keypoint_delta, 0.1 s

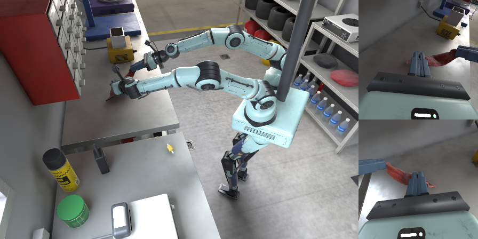R -238 695 1045, -92 39 -8, -9 0 100, 3. L -307 692 918, -57 40 72, 79 0 62, 3. Camera 844, 0 72 70, 100 0 0

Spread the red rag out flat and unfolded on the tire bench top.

R543494471525548509527548518 L546499481520547480526547486
